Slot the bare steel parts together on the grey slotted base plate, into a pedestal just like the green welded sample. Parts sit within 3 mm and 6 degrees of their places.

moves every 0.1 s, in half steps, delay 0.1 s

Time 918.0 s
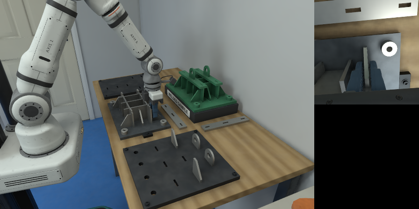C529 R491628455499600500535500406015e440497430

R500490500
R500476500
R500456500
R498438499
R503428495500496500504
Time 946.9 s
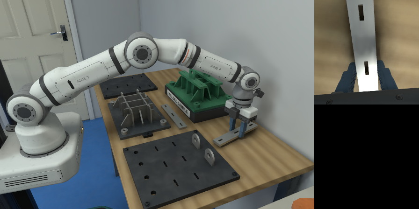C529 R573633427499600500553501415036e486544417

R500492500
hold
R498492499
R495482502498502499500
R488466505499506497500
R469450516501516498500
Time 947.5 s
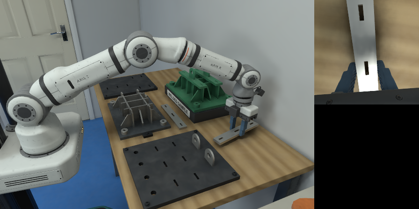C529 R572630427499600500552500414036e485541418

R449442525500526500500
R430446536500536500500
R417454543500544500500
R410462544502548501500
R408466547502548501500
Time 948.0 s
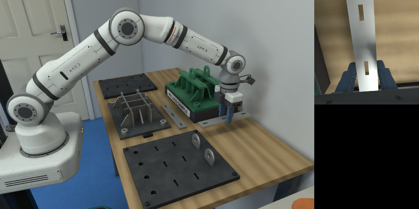C529 R555619436500600500521500402036e471521421

R406472548502548501500
R405476550499550502500
R403478549499552502500
R402480551500552500500
R400480550502552501500
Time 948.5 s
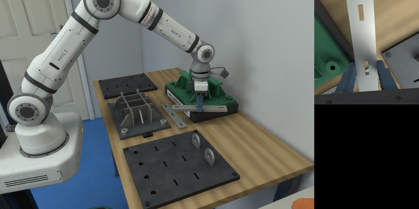C529 R530614449500600500475500403036e454505426

R398480549502552501500
R400482550502552501500
R402484551499552502500
R406486548499552502500
R408488547502550501500
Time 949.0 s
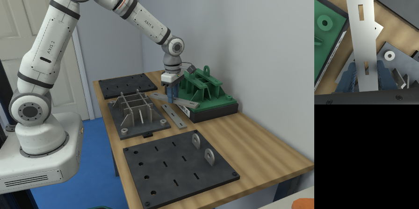C529 R505610461500600499434499425036e438496429

R409490546502548501500
R412492545502546501500
R417498543499544502500
R424504540501540503500
R444510530502530501500
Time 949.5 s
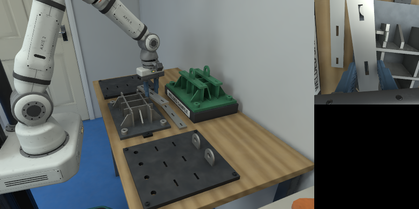C529 R483610473500600499410499457036e426491431

R467514517500518500500
R486510506500508500500
hold
hold
hold
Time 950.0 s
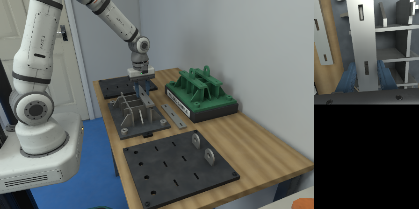C529 R479613475500600500406500465036e425491432

hold
R502496501
R500498500
R500502500499500502500
R500506500
R500508500
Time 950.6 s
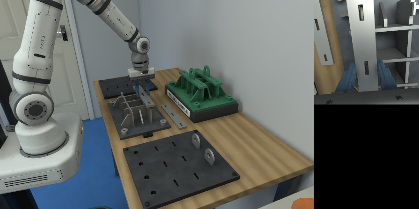C529 R479614475499600499406499465036e426491433

R500508500
R498508499
R500506500
R498502499
R498500499
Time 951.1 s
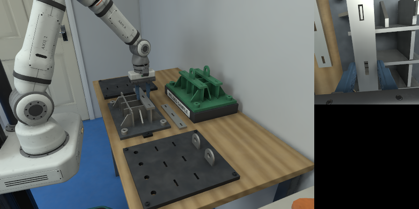C529 R479616475499600499406499465036e427492434

hold
hold
R500496500
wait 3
R500500500500500500512
hold
hold
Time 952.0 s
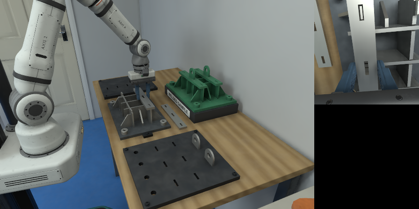C529 R479616475499600499406499465036e427492434

hold
hold
hold
R500496500
R500484500
R508474497501500498506
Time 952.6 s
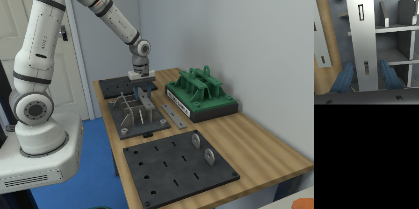C529 R479616475499600499406499465048e427492433

R530472490
R556478486
R582488481
R594500478
R598512476
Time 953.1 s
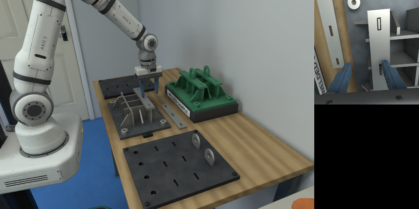C529 R494611471499600500406499465054e433494432

R591526479
R574548482
R554564487
R533572492
R518568496
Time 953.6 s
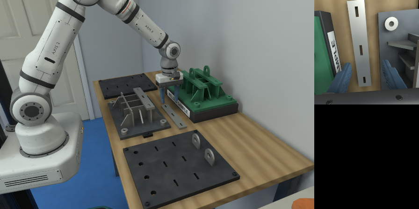C529 R511621467499600500406499465054e449504435

R508554497
R503534499
R500514500
hold
hold
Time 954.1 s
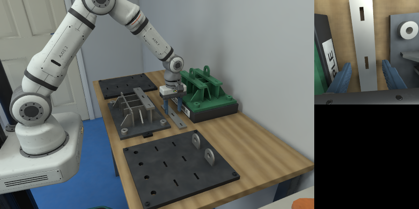C529 R512631467499600500406499465054e453508437

R500500500
R500504500
R500514500
R499520502
R499524502
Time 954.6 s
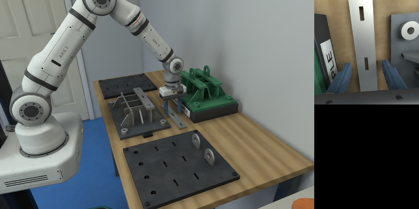C529 R512634467499600500406499465054e454509438

R500520500
R500512500
hold
hold
R500500500500500500460
R500500500500500500460
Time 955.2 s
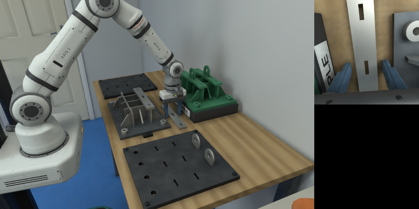C529 R512637467499600500406499465051e455510438

R500500500500500500460
R498498499500500500460
R500498500500500500490
R500498500500500500490
R500498500500500500490
